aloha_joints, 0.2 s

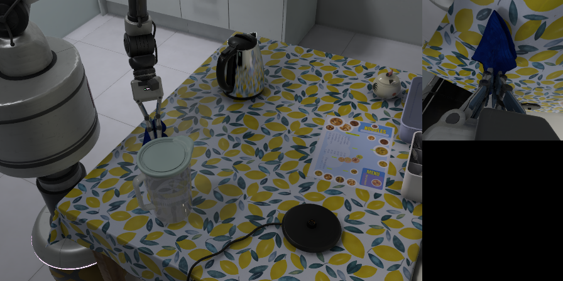R joints 20 56 131 -100 32 14, 268 -231 80, -20 -48 -85, 92 -38 0, 5. Torso joints 126. Camera -107 -1174 949, 38 63 -68, 83 -56 -6
[0.353, 0.978, 2.292, -1.740, 0.561, 0.244, 0.04, 0.126]

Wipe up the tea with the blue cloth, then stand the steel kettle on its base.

[0.382, 1.004, 2.255, -1.621, 0.547, 0.223, 0.00, 0.126]
